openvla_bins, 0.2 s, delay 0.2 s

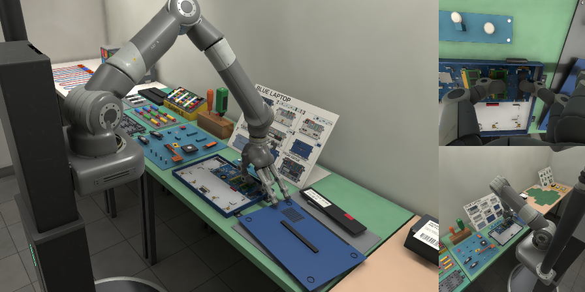R 128 148 1268, -1 90 43, 64 34 -69, 26, tips 0 -24 154, 30 124 157, 0 24 160, -30 124 157. Base. Camera 737, 5 -88 -47

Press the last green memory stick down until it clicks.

128 129 129 128 128 128 49 128 128 128 128 128 128 128 128 128 128 128 128 128 128 128
